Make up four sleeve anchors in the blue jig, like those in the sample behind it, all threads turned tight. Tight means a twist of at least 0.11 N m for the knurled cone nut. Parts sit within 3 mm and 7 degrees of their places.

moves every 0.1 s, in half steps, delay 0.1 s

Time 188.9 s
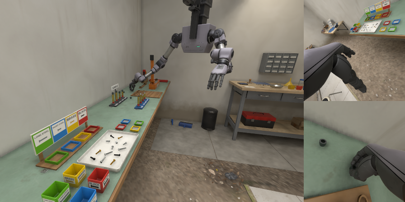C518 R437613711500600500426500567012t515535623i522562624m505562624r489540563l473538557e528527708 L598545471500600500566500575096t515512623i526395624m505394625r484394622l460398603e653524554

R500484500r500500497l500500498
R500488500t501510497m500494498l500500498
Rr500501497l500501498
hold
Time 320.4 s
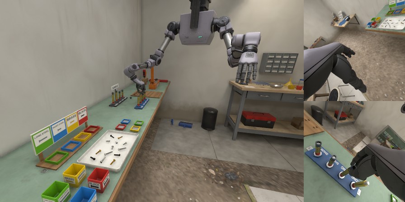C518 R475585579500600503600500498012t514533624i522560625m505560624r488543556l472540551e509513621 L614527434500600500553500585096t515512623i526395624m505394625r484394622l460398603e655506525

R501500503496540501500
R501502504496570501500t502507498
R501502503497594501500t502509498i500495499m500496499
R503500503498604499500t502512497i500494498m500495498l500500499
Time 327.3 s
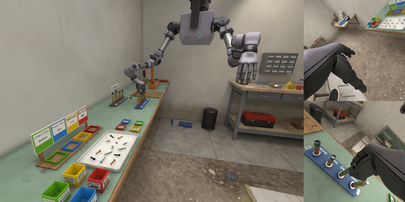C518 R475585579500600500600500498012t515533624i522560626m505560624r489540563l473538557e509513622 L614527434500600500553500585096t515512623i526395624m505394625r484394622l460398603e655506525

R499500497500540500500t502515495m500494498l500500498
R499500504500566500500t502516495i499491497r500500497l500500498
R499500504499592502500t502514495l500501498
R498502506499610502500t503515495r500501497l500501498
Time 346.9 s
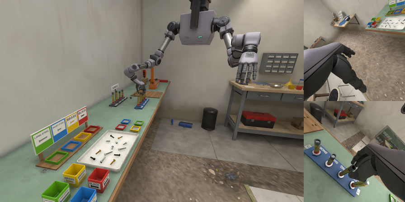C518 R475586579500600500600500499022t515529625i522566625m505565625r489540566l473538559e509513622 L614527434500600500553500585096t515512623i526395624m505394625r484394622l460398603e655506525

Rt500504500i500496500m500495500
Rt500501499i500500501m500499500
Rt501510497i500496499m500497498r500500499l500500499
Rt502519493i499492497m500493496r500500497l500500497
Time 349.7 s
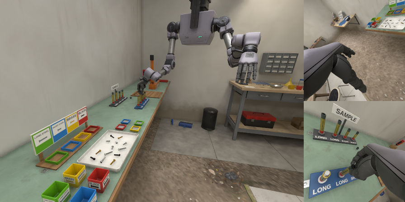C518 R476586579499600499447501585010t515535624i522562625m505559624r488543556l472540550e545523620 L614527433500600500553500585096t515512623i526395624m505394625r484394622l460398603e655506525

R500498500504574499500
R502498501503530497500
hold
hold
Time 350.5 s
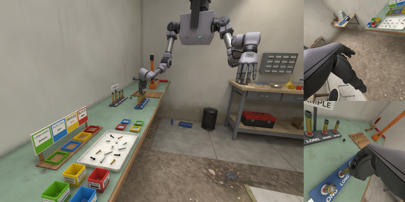C518 R475586578500600500484500599012t515534624i522563625m505560624r488543556l472540550e534518609 L614527434500600500553500585096t515512623i526395624m505394625r484394622l460398603e655506525

R502500501500456500500i500501500m500501500
R502500501500434500500t500500499i500501500m500501500
R503502503500410500500t500498500i500503500m500503500
R501502503500394500500t500496500m500504500
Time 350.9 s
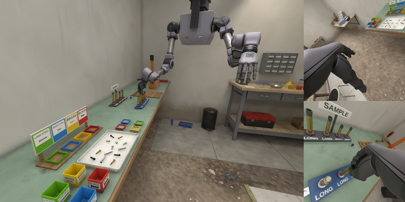C518 R475586578501600500447500585015t515533624i522565625m505562625r488543556l472540550e541521614 L614527433500600500553500585096t515512623i526395624m505394625r484394622l460398603e655506525

R501502503500388500500t500497500m500503500
R501502503497384501500t500497500r500498504l500499503
R501502504497386501500t500498500i500499500m500501500r500497506l501497505
R499500504498384499500r500497507l501498506
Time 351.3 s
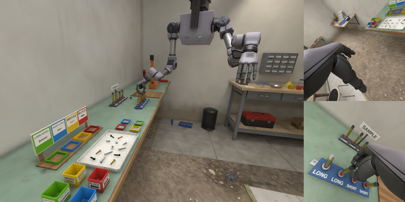C518 R476586579501600501404500528021t515530624i522567625m505565625r488543556l472540551e552524633 L615527433500600500553500585096t515512623i526395624m505394625r484394622l460398603e655506525

R497500503498384499500t500498501m500501501r500499506l500499505
R497500503496386499500r500500504l500500504
R497500501496388499500
R496498501498390499500r500500501
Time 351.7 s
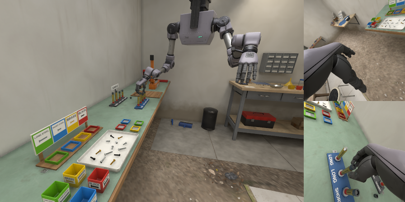C518 R476587580500600502422501437024t515527625i522566625m505566626r489540565l473538559e548523653 L615527434500600500553500585096t515512623i526395624m505394625r484394622l460398603e655506525

R498498499498390499500
R498500499497390497500
R496500499499388496500
R496498499499386496500
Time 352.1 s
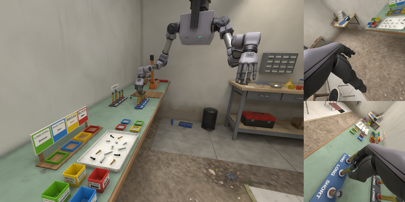C518 R475587580499600501493501400024t515527625i522566625m505566626r489540566l473538559e530518662 L614527434500600500553500585096t515512623i526395624m505394625r484394622l460398603e655506525

R497496497499384496500
R499496497499386496500
R499496496498420495500
hold
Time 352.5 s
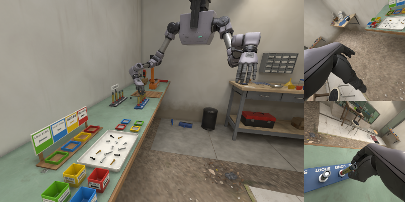C518 R475587580498600501562502421024t515527625i522566625m505566626r489540566l473538559e513515650 L614527434500600500553500585096t515512623i526395624m505394625r484394622l460398603e655506525

R501500503501494498500
hold
Rt500502500m500498500
Rt500506500i500496500m500495500
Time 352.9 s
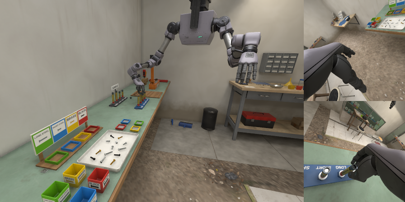C518 R475587580500600500573500431024t515527625i522566625m505566626r489540566l473538559e511514646 L614527434500600500553500585096t515512623i526395624m505394625r484394622l460398603e655506525

Rm500494500
Rt500505500i500495500
Rt500503499i500499500m500498499
Rt501510497i500496499m500496498r500500499l500500499
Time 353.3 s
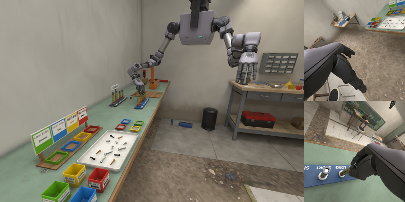C518 R475587579500600500573500431014t515532625i522562625m505561626r489540566l473538559e511514645 L614527434500600500553500585096t515512623i526395624m505394625r484394622l460398603e655506525

Rt501516494i499493497m500493496r500500497l500500497
R499500497500504500500t501516494i499492497m500492496
R499498497500512500500t501516494i499491497m500491496r500500497l500500498
R498498499500528500500t502518494i499490497m500490496r500500497l500500498
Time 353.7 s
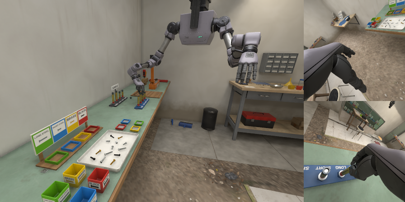C518 R475587579500600500571500429011t515535624i522561625m505560625r489540563l473538556e511515645 L614527434500600500553500585096t515512623i526395624m505394625r484394622l460398603e655506525

R499500502500546500500t503519493l500500498
R499500502500572500500r500500497l500500498
R501500503502598501500t502517494i499491497l500501498
R503500503500612500500t502516494i499492497m500492496r500501497l500501498
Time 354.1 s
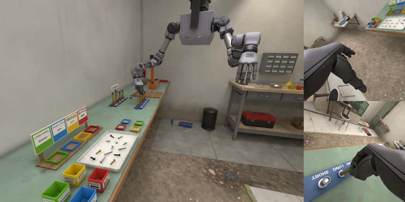C518 R474587579500600501535501406010t515535624i522561625m505560625r489540559l473538554e515515654 L614527434500600500553500585096t515512623i526395624m505394625r484394622l460398603e655506525

R504500501499618502500t502515495m500492497l500501498
R504500501499616504500t502514495i499493498l500501498
R504500499499614504500m500493497r500501499
R504500499501612503500l500501499
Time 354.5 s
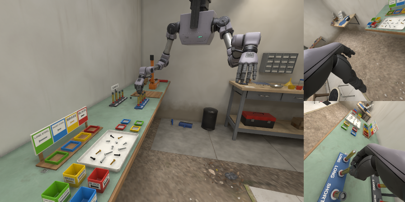C518 R475587580501600500453501412011t515535624i522561625m505560625r488541557l472539552e534519662 L615527434500600500553500585096t515512623i526395624m505394625r484394622l460398603e655506525

R504500499501614503500t501513496r500501499
R503500497501616503500r500501499
R503500497501616503500
R502500494504616501500m500494497
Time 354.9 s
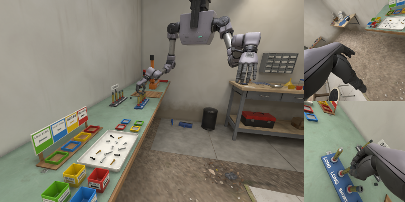C518 R476587580501600499403501477011t515534624i522561625m505560625r488543556l472540551e551524649 L615527434500600500553500585096t515512623i526395624m505394625r484394622l460398603e655506525

R501500496504616501500t502513496i500494498
R501500496504582501500
R502498501504534501500
hold
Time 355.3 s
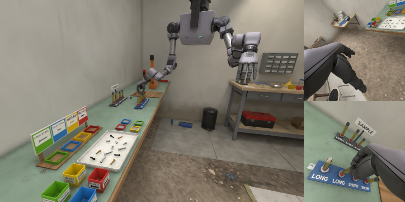C518 R476587579500600500410500543011t515534624i522561625m505560625r488543556l472540551e551524630 L614527433500600500553500585096t515512623i526395624m505394625r484394622l460398603e655506525

hold
R501500498500500500500t502514495i499493498m500493497
Rt504524490i499488495m500488494r500500501
R500500500t505533484i499483493m500483492
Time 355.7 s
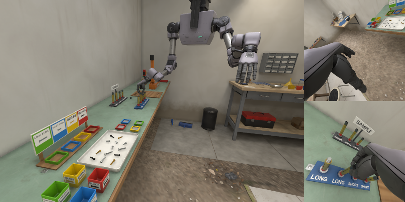C518 R476587579500600500410500544011t515535624i522561625m505560625r488543556l472540551e551524629 L614527434500600500553500585096t515512623i526395624m505394625r484394622l460398603e655506525

R500500500500504500500
R500498500500510500500
R500498500500520500500r500500499
R498500499500528500500t506531485
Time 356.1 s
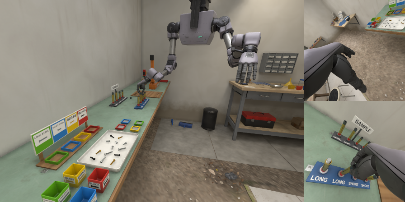C518 R476587579500600500413500549009t514536623i522561625m505560625r488543556l472540551e551524629 L614527434500600500553500585096t515512623i526395624m505394625r484394622l460398603e655506525

R499498497500522500500t506530486i499484494m500484492
hold
Rt505528487i499485494m500485492
Rt505528488m500485493
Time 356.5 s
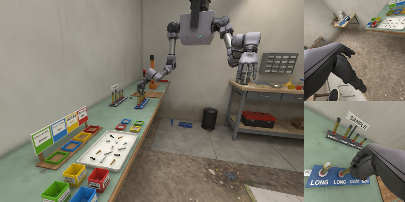C518 R476587579500600500419500559010t514536624i522561625m505560625r488543555l472540551e549524625 L614527434500600500553500585096t515512623i526395624m505394625r484394622l460398603e655506525

Rt505527488i499486495
R500500500500514500500m500486493
R500500500500534500500
R500498500500532500500t505526489
hold
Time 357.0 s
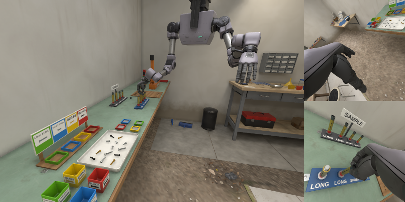C518 R476587579500600500429500570010t514536624i522561625m505560625r488543555l472540551e547523622 L614527433500600500553500585096t515512623i526395624m505394625r484394622l460398603e655506525

hold
hold
R501500498501520498500
R501500498501538498500
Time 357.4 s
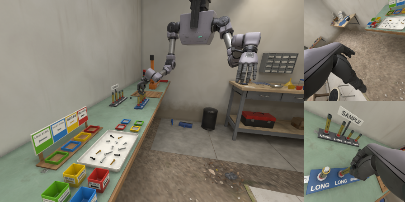C518 R476587579500600500432500573010t514535624i522560625m505560625r488543555l472540551e547523621 L614527434500600500553500585096t515512623i526395624m505394625r484394622l460398603e655506525

R501498498500528500500
R500500500500510500500
Rt507526489i499487495
R500498500
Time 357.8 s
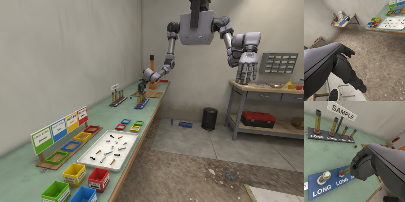C518 R476587579500600500445500583010t513535624i522560625m505560625r488543555l472540551e543522617 L614527434500600500553500585096t515512623i526395624m505394625r484394622l460398603e655506525

Ri499488495
R500500500500502500500
R500500500500512500500
R500498500500522500500
R500498500500518500500t508527488i499487495
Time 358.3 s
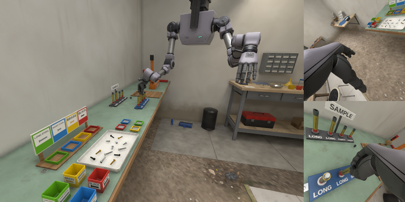C518 R476587579500600500449500586010t514535624i522560625m505560625r488543555l472540551e543522616 L614527434500600500553500585096t515512623i526395624m505394625r484394622l460398603e655506525

hold
hold
hold
hold
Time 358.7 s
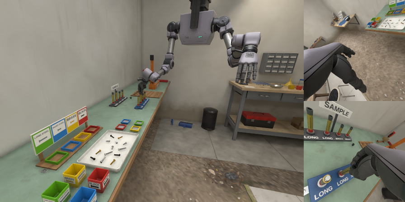C518 R476587579500600500454500589010t516535624i522561625m505560625r488543555l472540551e541521615 L614527434500600500553500585096t515512623i526395624m505394625r484394622l460398603e655506525

hold
Rt503528487i499486494m500485492
hold
hold
Rt503529487i499486495m500484492
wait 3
Rt502522491i499490496m500488494
Rt501508498i500497499m500496498
Rt500499500i500501500m500500499
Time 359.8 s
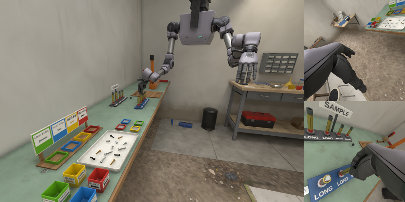C518 R476587579500600500454500589010t516535624i522559624m505560625r488543555l472540551e541521615 L614527434500600500553500585096t515512623i526395624m505394625r484394622l460398603e655506525

Rm500501500
Ri500501500
Rt501500500
Ri500501500m500501500
hold
Rt500500499
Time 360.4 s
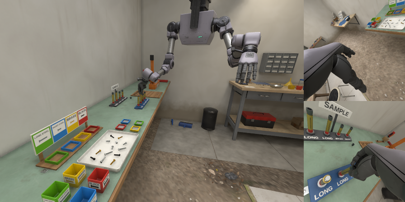C518 R476587579500600500454500589015t517532624i522562625m505563625r488543555l472540551e541521615 L614527434500600500553500585096t515512623i526395624m505394625r484394622l460398603e655506525

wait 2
R498500499500492500500t500498500i500502500m500502500
R496502499500484500500t499496501i500504500m500503500r500499504l500499503
R498502499500480500500t499496501i500505501r500499505l500499504
R500500500500480500500r500499506l500499504
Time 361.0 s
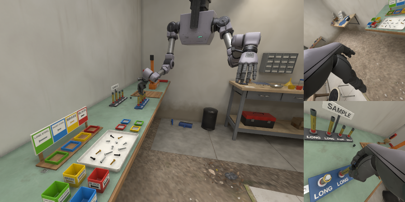C518 R475587579500600500449500586019t517531624i522564625m505565625r488542556l472540552e542522616 L614527434500600500553500585096t515512623i526395624m505394625r484394622l460398603e655506525

R502500501500486500500t499498500r500499505l500499504
Ri500499500r500499505l500499504
Rl500499504
Rr500499502
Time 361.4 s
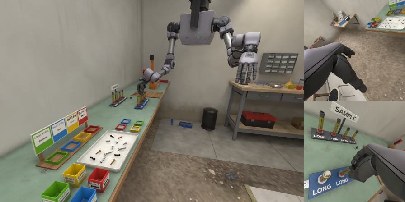C518 R476587579500600500441500580024t516527624i522567626m505566625r489541564l473538557e544522618 L614527434500600500553500585096t515512623i526395624m505394625r484394622l460398603e655506525

hold
hold
R499500502500492500500
R499500502502484501500
R501500503502484501500
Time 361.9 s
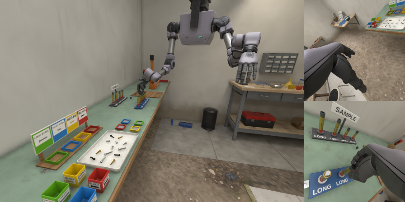C518 R475587579500600500439500579024t515527624i522566626m505566625r489540566l473538560e544522618 L614527433500600500553500585096t515512623i526395624m505394625r484394622l460398603e655506525

R502500501500480500500
R500500500498456499500
R501502503498428499500
R501500503500414500500
